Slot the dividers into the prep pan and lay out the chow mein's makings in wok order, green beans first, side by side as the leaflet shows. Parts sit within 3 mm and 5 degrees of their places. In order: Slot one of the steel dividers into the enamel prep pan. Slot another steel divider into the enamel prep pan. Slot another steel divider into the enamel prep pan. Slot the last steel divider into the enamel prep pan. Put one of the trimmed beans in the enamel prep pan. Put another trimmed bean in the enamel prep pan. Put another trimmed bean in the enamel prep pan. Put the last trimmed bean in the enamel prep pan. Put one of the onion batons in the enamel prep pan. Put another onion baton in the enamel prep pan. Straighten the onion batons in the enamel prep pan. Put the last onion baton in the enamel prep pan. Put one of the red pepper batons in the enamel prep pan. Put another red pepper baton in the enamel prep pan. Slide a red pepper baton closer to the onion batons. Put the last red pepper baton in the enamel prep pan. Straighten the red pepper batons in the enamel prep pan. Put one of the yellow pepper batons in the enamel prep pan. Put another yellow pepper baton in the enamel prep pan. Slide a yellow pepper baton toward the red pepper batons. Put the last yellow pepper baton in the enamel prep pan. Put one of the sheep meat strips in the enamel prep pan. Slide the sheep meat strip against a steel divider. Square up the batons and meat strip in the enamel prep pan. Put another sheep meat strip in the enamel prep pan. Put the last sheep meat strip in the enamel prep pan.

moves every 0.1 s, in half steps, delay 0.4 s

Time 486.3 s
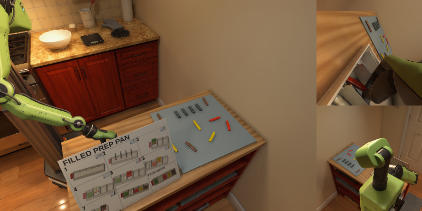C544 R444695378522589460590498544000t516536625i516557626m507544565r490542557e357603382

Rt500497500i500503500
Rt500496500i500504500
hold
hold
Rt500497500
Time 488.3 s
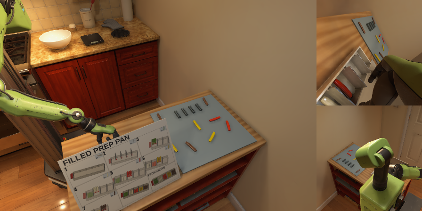C544 R444682377516590459593500536034t515509624i515574625m507543573r490540565e359593373

R504490496500534500500
R504488496500534500500
R504488498500534498500
R502490498500534498500
R500490498500536498500
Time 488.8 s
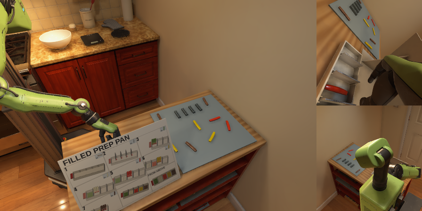C544 R445679376501590456600501503023t515520624i515573625m507544574r490540566e361595375

R500490500500536498500
R500490502500534498500
R498490500500534498500
R498488500500534498500
R498490502500534498500
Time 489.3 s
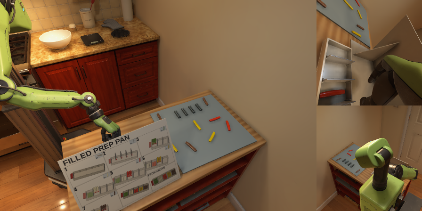C544 R445676375489590459596499473023t515520624i515573625m507544574r490540566e363598378

R498490504500536498500
R496490504500536498500
R496490504500534498500
R495488506500534498500
R495488506500534498500
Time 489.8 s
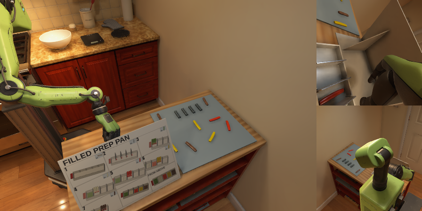C544 R444674376477591466580498440023t515520624i515573625m507544574r490540566e368604385

R495490506498532498500
R495492506498528498500
R495492506498522498500
R495494506498516498500
R496496504500512500500
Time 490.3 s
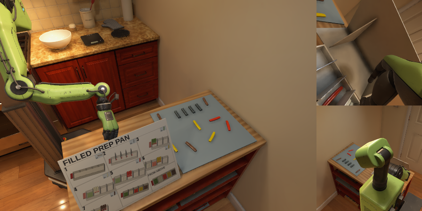C544 R442671378470592475557496418023t515520624i515573625m507544574r490540566e374607390

R498496502500508500500
hold
hold
R500500500
hold
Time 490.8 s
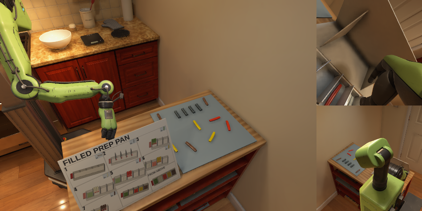C544 R441670379467592479544495410023t515520624i515573625m507544574r490540566e376608392

R500504500
R500518500e500518500
R500534500e500534500
R500546502e500544502
R500550502e500546502
R500548502e500544502
R500538500e500542498
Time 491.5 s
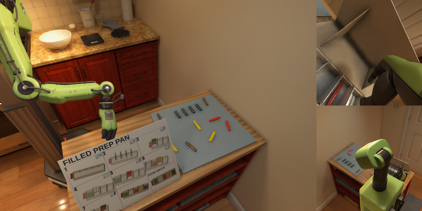C544 R441674379467592479544495410023t515520624i515573625m507544574r490540566e376611393

R500520500e500528496
R500506500e500510498
Re500502500
hold
hold
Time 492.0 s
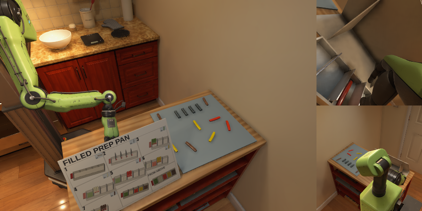C544 R441685379467592479544495410023t515520624i515573625m507544574r490540566e376623392

R496510498500500502500
R494522495502500504500
R491538495504500502500
R491550495506500499500
R492550495507500495500
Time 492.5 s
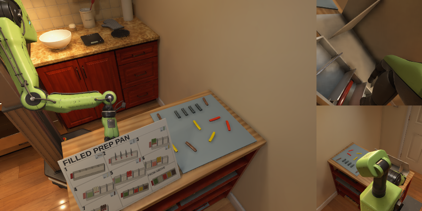C544 R441686379467592479544495410023t515520624i515573625m507544574r490540566e376623393

R496544498507500491500
R496536500505500492500
R498524500505500494500
R500512500
R500504502500500498500
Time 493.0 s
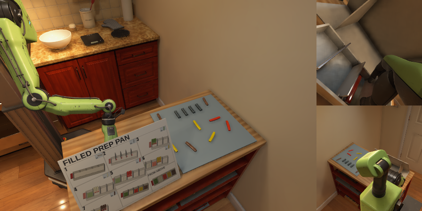C544 R439698378469594484544499410023t515520624i515573625m507544574r490540566e374625395

R500500502
hold
hold
R504498502500500498500
R508498503
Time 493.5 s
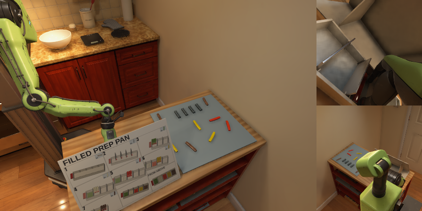C544 R439701378471595486544500410023t515520624i515573625m507544574r490540566e374626396

R511500505502500496500
R511500505502500496500
R509498505502500496500
R509498505502500496500
R509500505502500496500
R508500505500500496500
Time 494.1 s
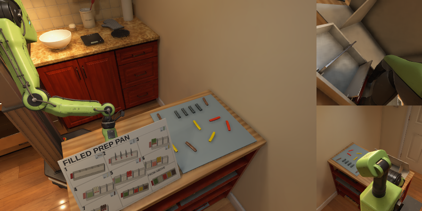C544 R441701379474596487544500410023t515520624i515573625m507544574r490540566e374626396

R506500503
R504500502500500498500
hold
hold
hold
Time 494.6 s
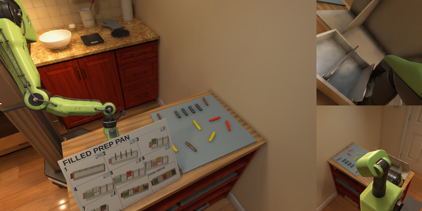C544 R444701380477597489544500410023t515520624i515573625m507544574r490540566e375626397

R500488500498500502500t500504500i500495500
R502472500496500504500
R502454500491500505500t499500500i500499500
R500444502491500507500t501515497i502486497m500500499r500500499
R500442502491500507500t500502500i500499500m500500501r500500501
R500448502491500507500t501509498i501491498m500500499r500500499
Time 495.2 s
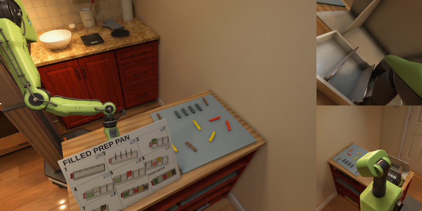C544 R444699380477596488544499410020t515522624i515571625m507544574r490540566e375626396

R500458500493500505500t499494501i499506501m500500501r500500501
R502472500496500504500
R500486500
hold
hold
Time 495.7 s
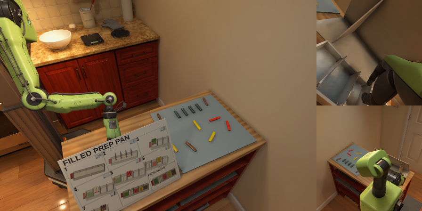C544 R444686381472594481544495410010t516529624i516564625m507544574r490540566e376623393

R500500500
B505500500
B514500500
B525500500
B535500500
B543500500
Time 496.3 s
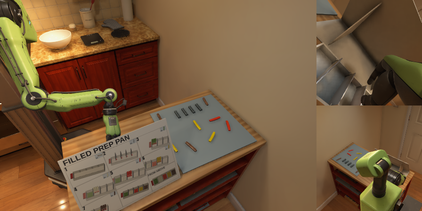C544 R444682381470593479544494410016t515525624i515568625m507544574r490540566e378622393

B550500500
B557500500
B562500500
B565500499
B567500499
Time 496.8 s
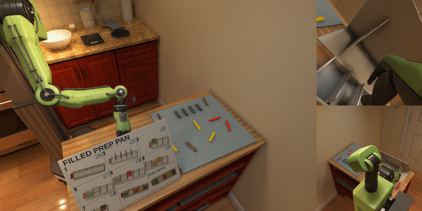C544 R460682388470593479544494410016t515525624i515568625m507544574r490540566e396622401

B567500500
B565500500
B562500500
B558500500
B552500500
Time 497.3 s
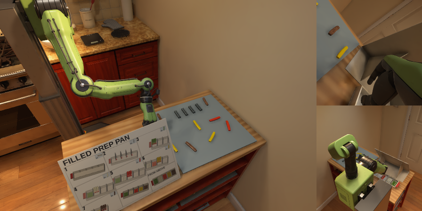C544 R492682403470593479544494410016t515525624i515568625m507544574r490540566e428622416

B544500500
B536500500
B527500499
B516500499
B506500500
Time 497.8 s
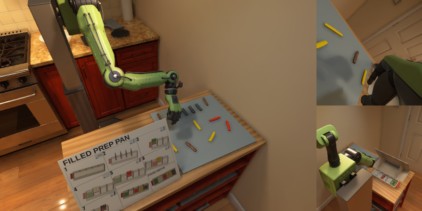C544 R521682417470593479544494410016t515525624i515568625m507544574r490540566e455622429

hold
hold
hold
hold
R514498504502500496500
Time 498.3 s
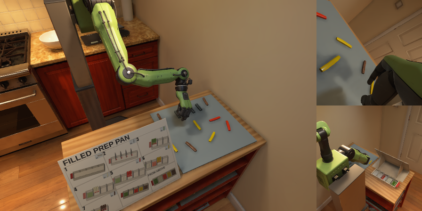C544 R530682421470593479544494410016t515525624i515568625m507544574r490540566e463622433

R527492507503500492500
R543486511505500489500
R557482516508502485500
R576476521510502481500
R588468522511502477500
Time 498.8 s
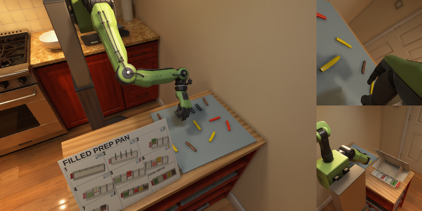C544 R531682421472594480544494410016t515525624i515568625m507544574r490540566e464622433

R593464518513502473500
R593464516513502473500
R587466516513502473500
R579468515513502475500
R565472511510502479500
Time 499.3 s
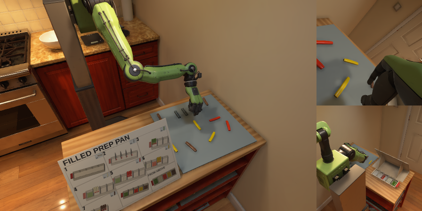C544 R551675426488599489541494409016t515525624i515568625m507544574r490540566e475620439

R553476508508502483500
R538482506506500487500
R524486505503500490500
R512492501
hold
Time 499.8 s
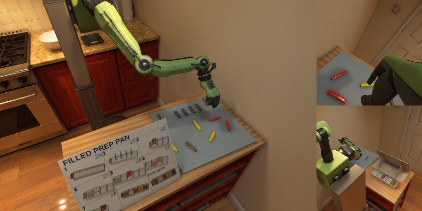C544 R574667430510600500538496408016t515525624i515568625m507544574r490540566e486616445

R500500500500500500500
hold
hold
R500508500e500508500
R500524500e500524500
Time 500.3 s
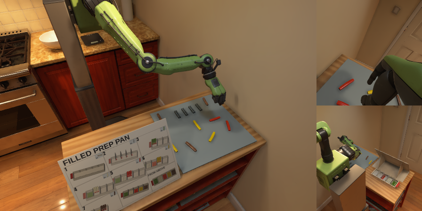C544 R579665431515599503538497407016t515525624i515568625m507544574r490540566e487615446

R500538502e500538500
R500550502e500544502
R500554500e500546502
R500550500e500544502
R500544502e500544500
R500540502e500542500
